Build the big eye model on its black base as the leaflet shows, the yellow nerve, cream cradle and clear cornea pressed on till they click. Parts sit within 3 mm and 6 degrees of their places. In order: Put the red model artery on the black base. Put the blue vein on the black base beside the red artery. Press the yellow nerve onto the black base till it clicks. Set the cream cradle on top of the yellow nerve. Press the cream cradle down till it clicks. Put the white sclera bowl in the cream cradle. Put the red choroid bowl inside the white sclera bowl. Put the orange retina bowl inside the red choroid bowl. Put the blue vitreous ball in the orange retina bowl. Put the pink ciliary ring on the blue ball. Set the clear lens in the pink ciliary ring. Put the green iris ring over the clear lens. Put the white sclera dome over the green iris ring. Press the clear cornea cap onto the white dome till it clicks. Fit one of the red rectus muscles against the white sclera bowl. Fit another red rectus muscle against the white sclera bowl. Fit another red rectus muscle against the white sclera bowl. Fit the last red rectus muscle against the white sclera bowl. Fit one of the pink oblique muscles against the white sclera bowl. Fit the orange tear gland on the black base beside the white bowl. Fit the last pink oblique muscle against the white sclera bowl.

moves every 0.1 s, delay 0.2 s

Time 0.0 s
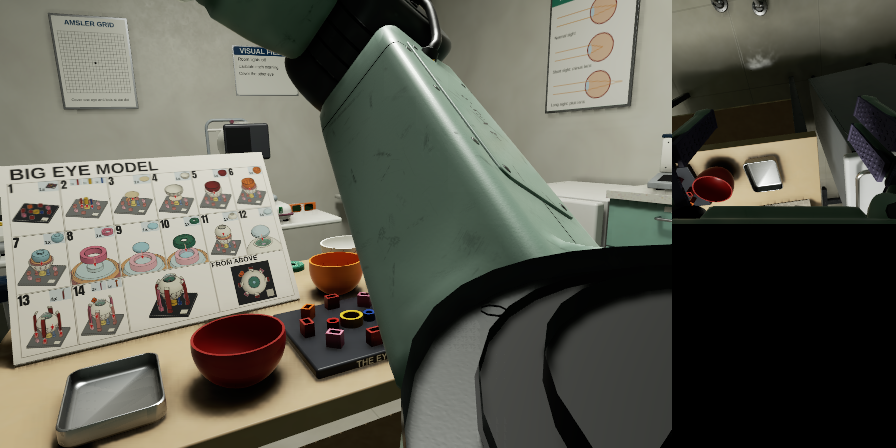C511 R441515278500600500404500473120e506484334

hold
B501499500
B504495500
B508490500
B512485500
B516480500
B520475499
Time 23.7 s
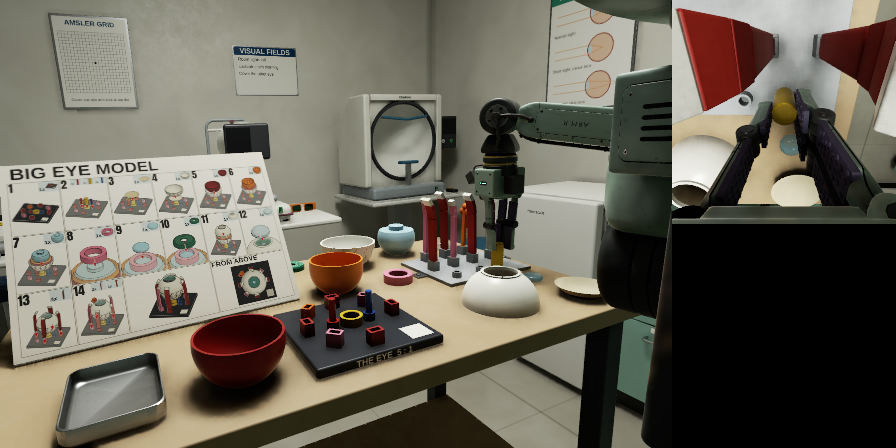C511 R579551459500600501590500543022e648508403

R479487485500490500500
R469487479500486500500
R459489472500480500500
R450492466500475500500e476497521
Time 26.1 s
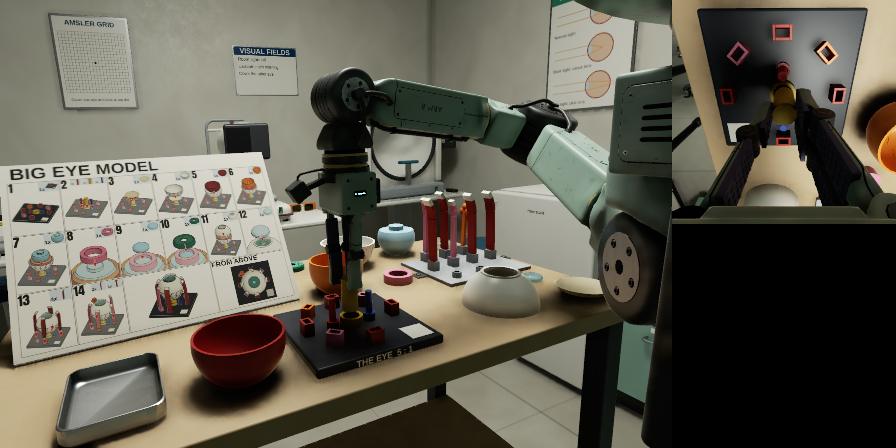C511 R503547396500600500457500590022e584501432

hold
R500504501
R500507501e499506502
R500510500501500500500
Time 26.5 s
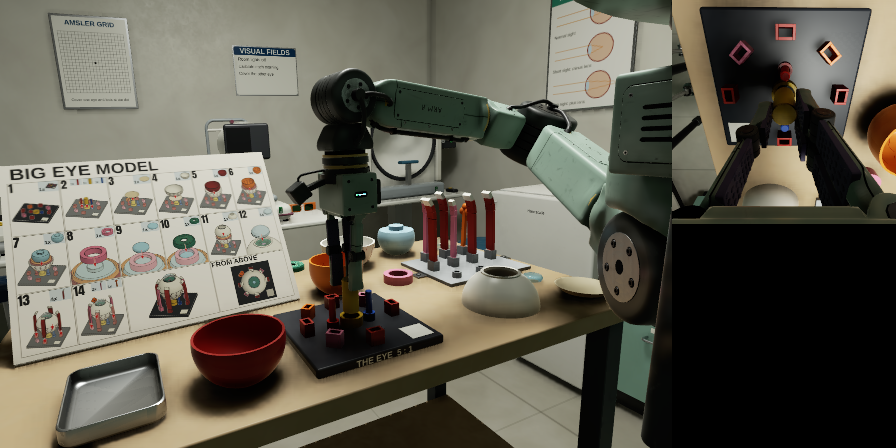C511 R503548396500600500458500591022e584501432

R500509500
R500509500
R500508500
R500508500
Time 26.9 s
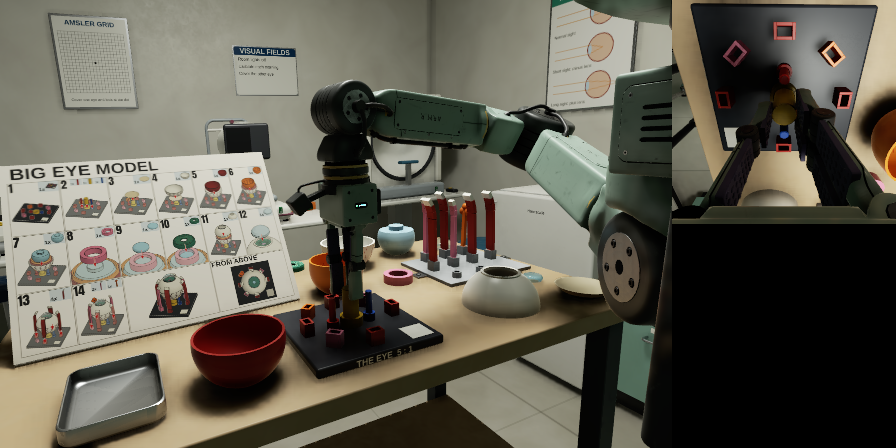C511 R503551396500600501458500591022e584504433

R500509500
hold
hold
R500504500
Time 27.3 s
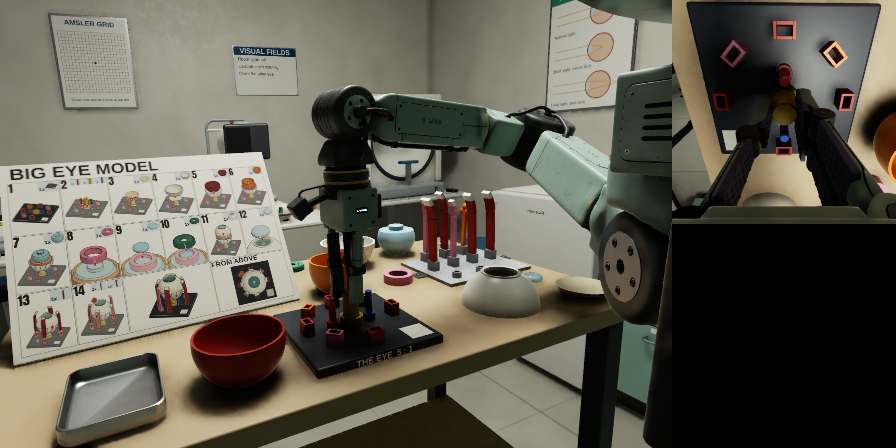C511 R503552396500600501458499591022e584504433

R500501500
R500500500
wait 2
R500500500500500500514
hold
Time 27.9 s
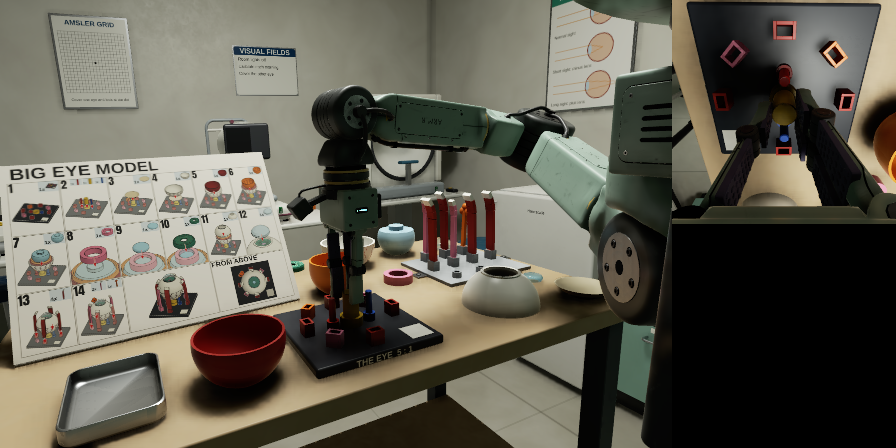C511 R503552396500600501458499591022e584504433

hold
hold
hold
hold
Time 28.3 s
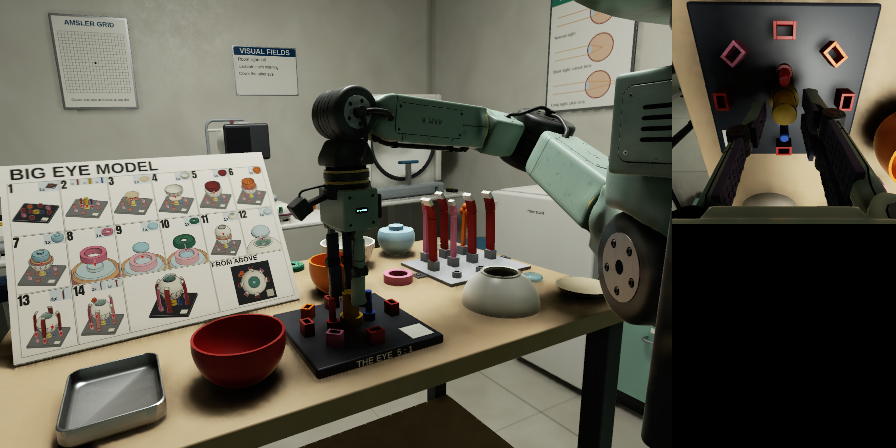C511 R503552396500600501458499591036e584504433

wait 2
R501490500
R502480501
R507478502500501500500
R512484504500502499500
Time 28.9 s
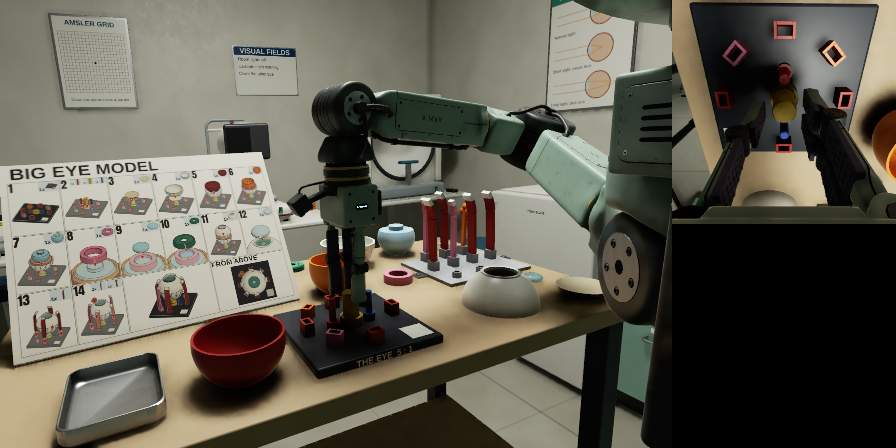C511 R503548396500600501458499591036e585502432

R522489507499504500500
R532492510500505500540
R548496515500507500540
R560500519500509499540
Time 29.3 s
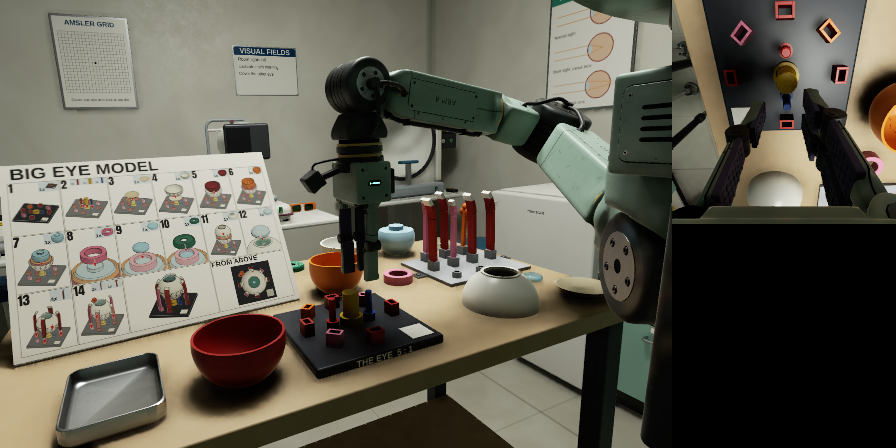C511 R511543399500600500462499593036e594501431

R567505521499511499540e580507477
R568508520499511499540e582506467
R568509520500510499540e581504456
R569509521500510499539e577504446
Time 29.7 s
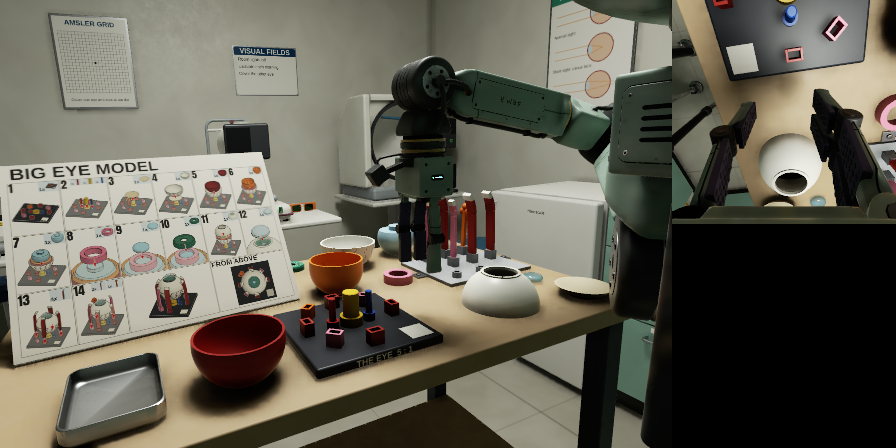C511 R541545407499600500477500597068e624505421

R568510521500510499500e570500436
R568511521500511499500e561502432
R567512521500511499500e550506433
R568513521500511499500e543507431
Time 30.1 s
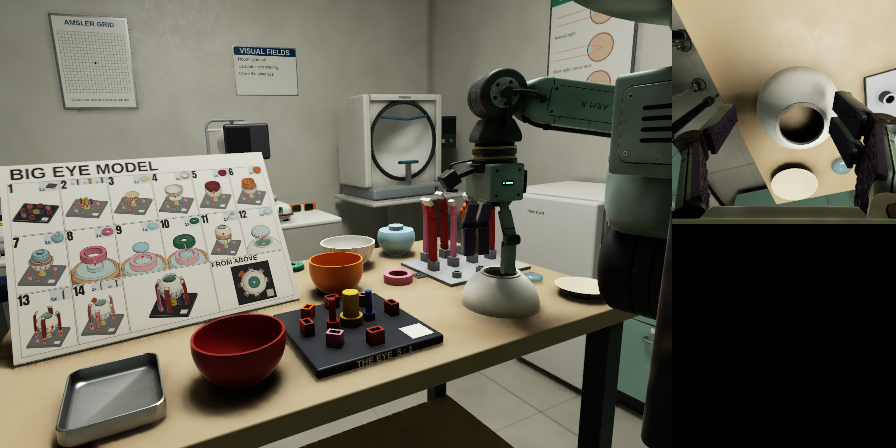C511 R569549414499600500492500600102e652507396

R564513519500509499500e530502436
R557513517500508499500e521498444
R544511513500507499500e513501461
R530509509501505499500
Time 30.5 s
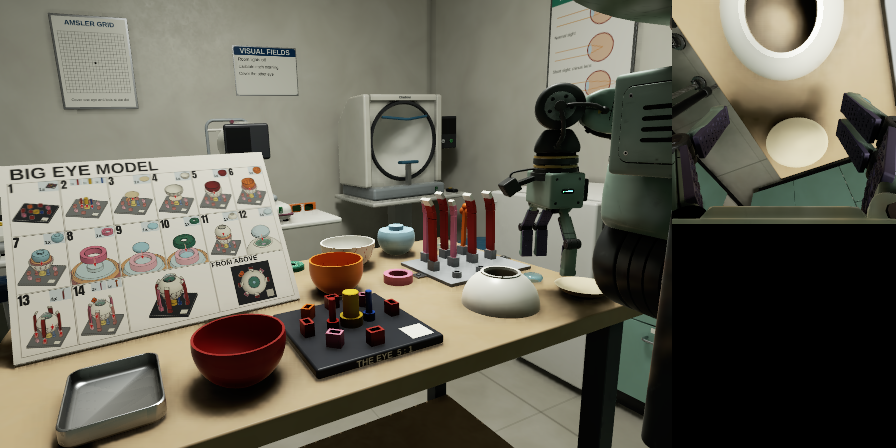C511 R592554420499600500503500600102e665509369

R521508507501503499500
R517506506501502499500
R510503503
R504501501500501500500
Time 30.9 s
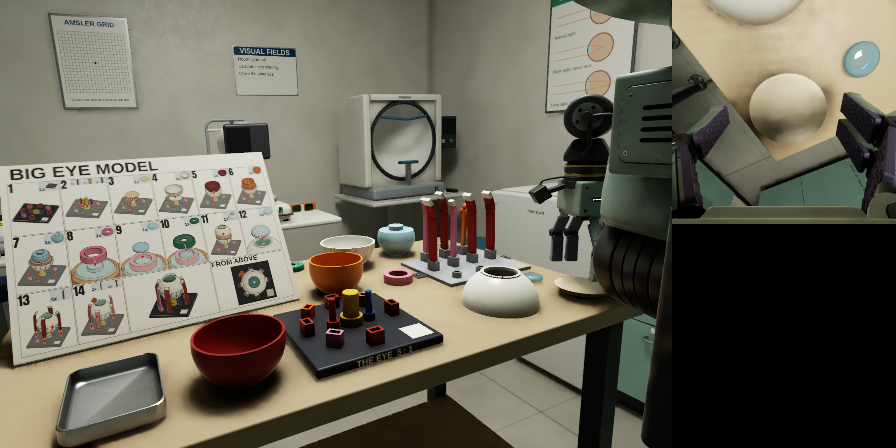C511 R602557422500600500509500600102e667512362

hold
hold
R500509501500500499500
R501518501
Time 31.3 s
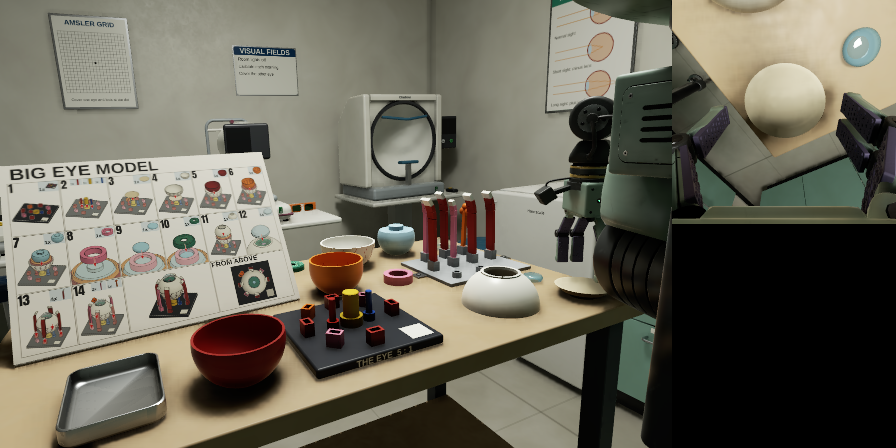C511 R603557423500600500509500600102e668512361

R500520501
R500514500500500500479
R500508500
hold
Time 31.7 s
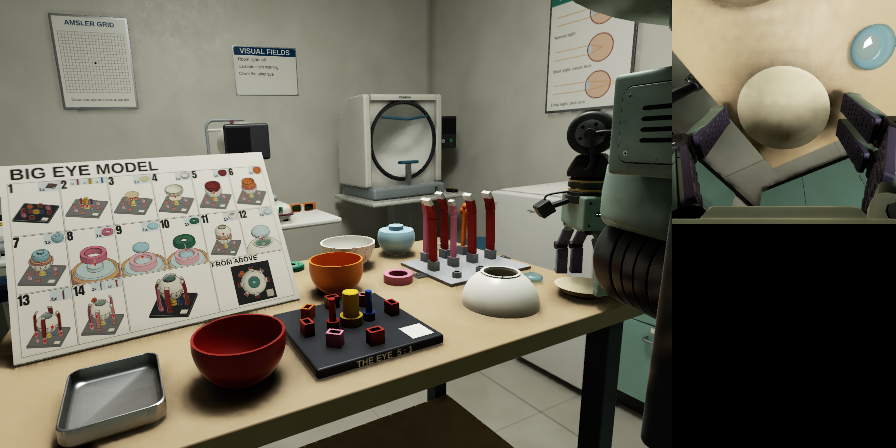C511 R603564423500600500509500600101e668515362

hold
hold
hold
hold
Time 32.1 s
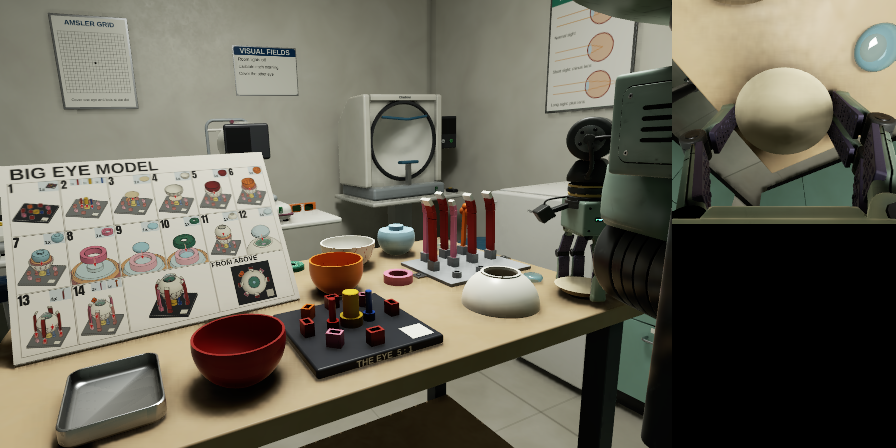C511 R603565423500600500509500600086e668516362

R500500500500500500493
R500499500500500500504
R499493500
R496486499
R491481497
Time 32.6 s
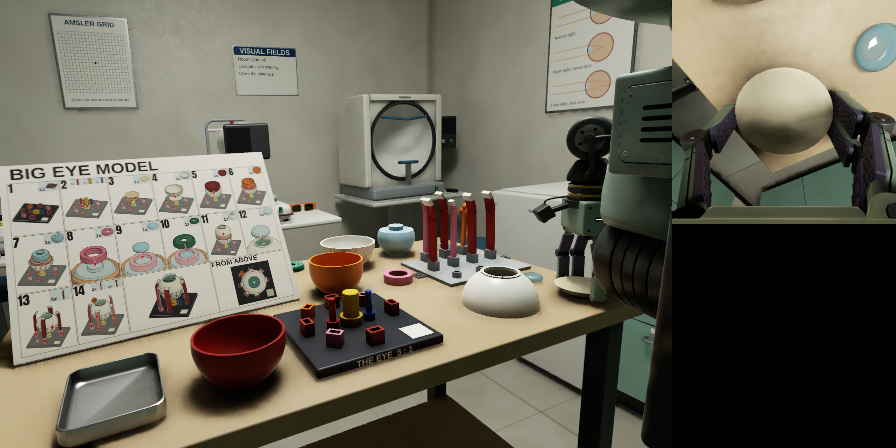C511 R603564423500600500509500600085e668515362

R485478495
R472474491
R459471487
R447473483
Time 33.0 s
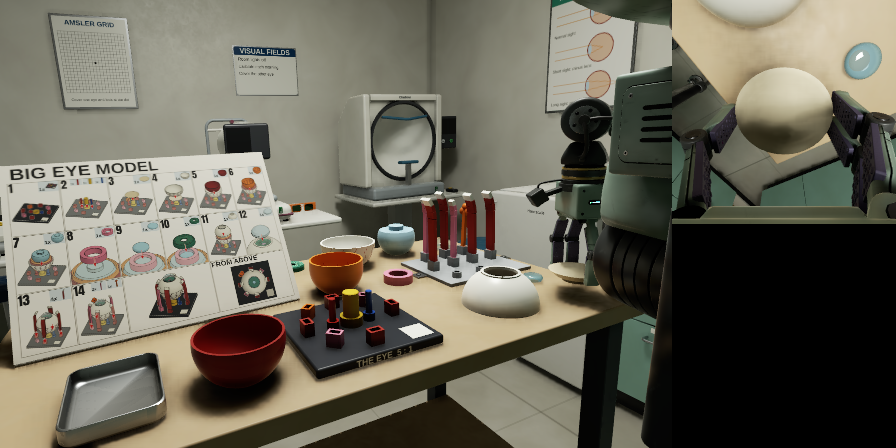C511 R594553420501600500509499600085e666509366

R440477481
R436483480e468474547
R433487479e462487559
R434492480499500502500e456497564
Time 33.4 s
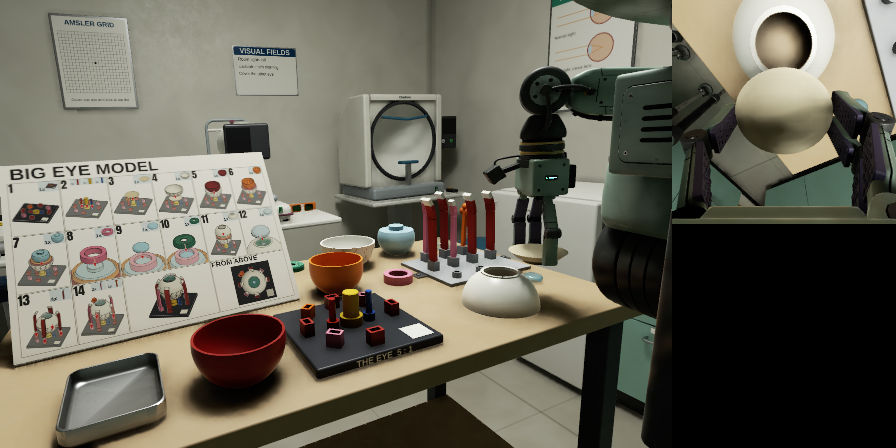C511 R573545415501600501509499600085e655495382

R433494480e446499565
R432496480e437501562
R431498479e427504559
R431499479e421508552
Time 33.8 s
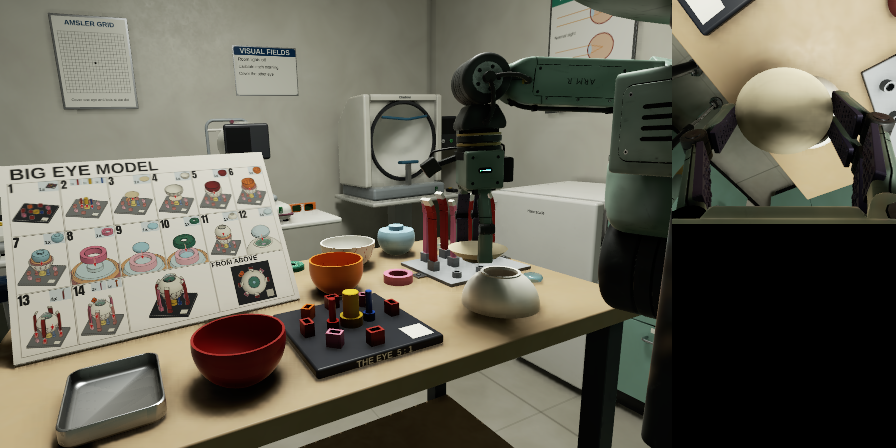C511 R546542407500600500509500600085e635493408

R433500480e422505539
R437503482e425508529
R445506484e435505518
R459508488e454502509
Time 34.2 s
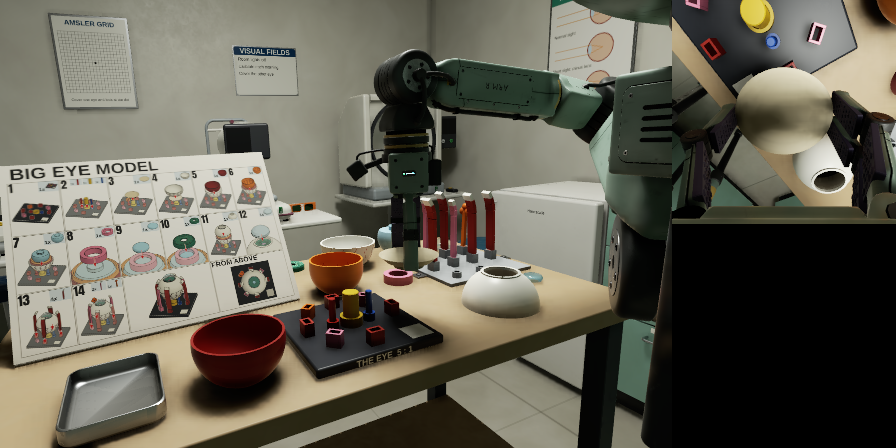C511 R518542400501600500509500600085e603495426

R472508493e471499503
R480509496
R485509497
R491506498500500500500
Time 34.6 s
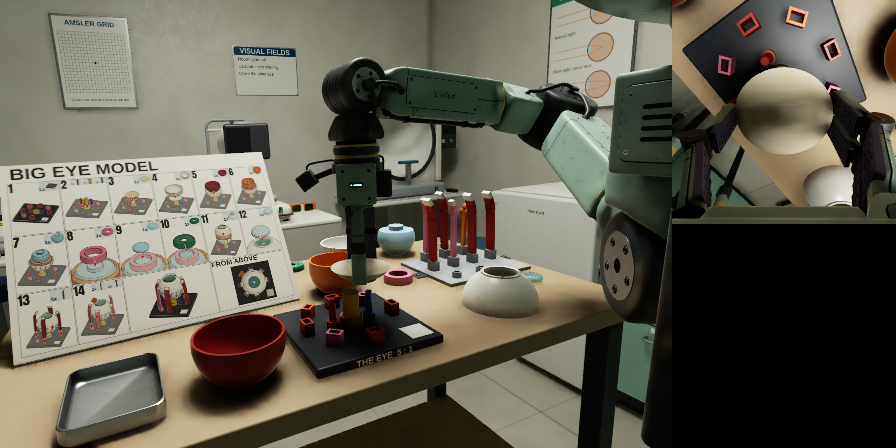C511 R505545397500600500509500600085e588495429

hold
hold
R500500501
hold
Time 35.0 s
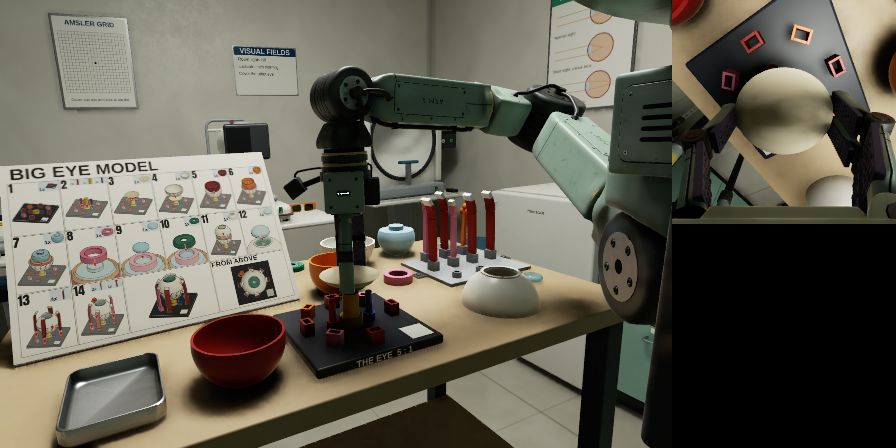C511 R503547396500600500509500600085e586495429

R500504501
R500507500501500501500
R500509500
R500508500
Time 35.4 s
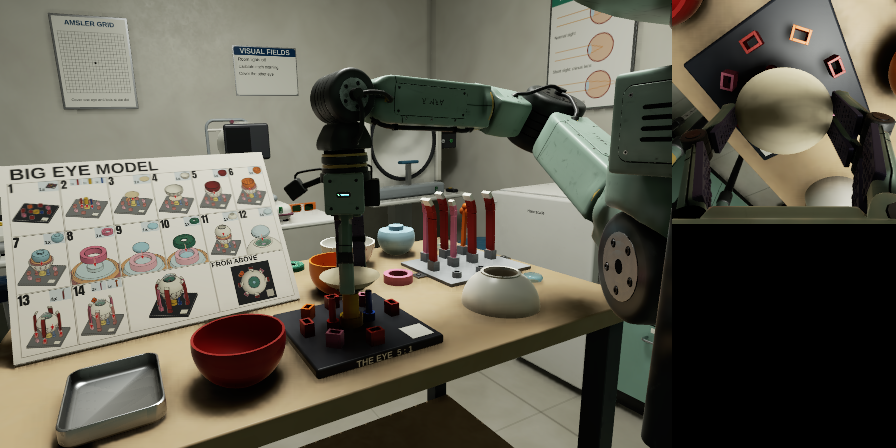C511 R502548396499600500509500600085e586496429

hold
hold
hold
R500501500500500500510
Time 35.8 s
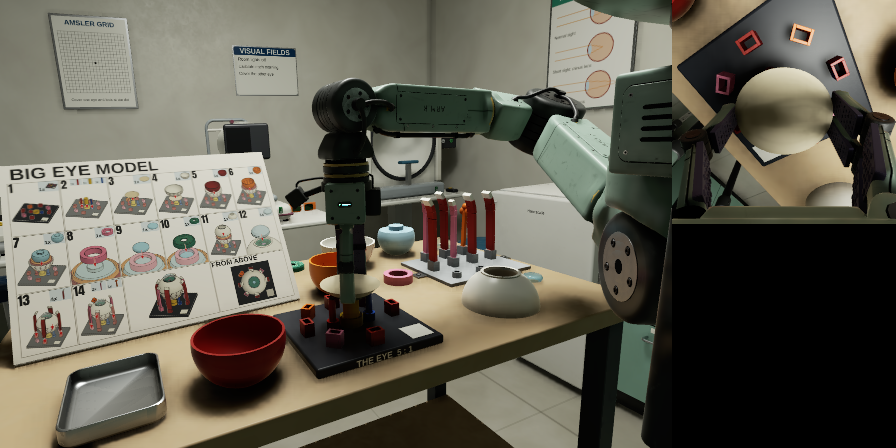C511 R502550396499600500509500600085e586497430

hold
hold
hold
R500499500
R500494500
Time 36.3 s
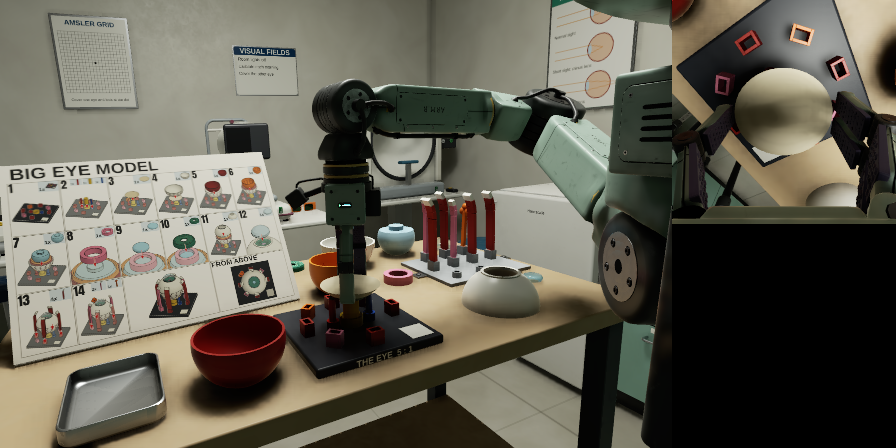C511 R502550397499600500509500600096e586497430

R500490500
R500488500
R500490500
hold
